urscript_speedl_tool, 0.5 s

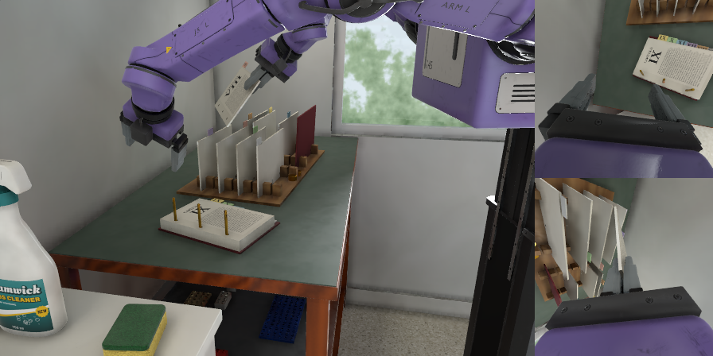R -43 145 1111, -66 66 37, -75 -61 -25, 8. L -223 228 810, -21 76 62, 87 44 -24, 94. Base. Camera 436, 0 34 94, 100 1 0

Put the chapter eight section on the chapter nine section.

speedl(in_tool([0.245, -0.033, 0.020, -0.79, 0.64, 0.03]), a=5) # right
rq_move(255) # right
speedl(in_tool([0.000, 0.000, 0.000, 0.00, 0.00, 0.00]), a=5) # left
rq_move(0) # left
set_base([0.000, 0.000, 0.000])
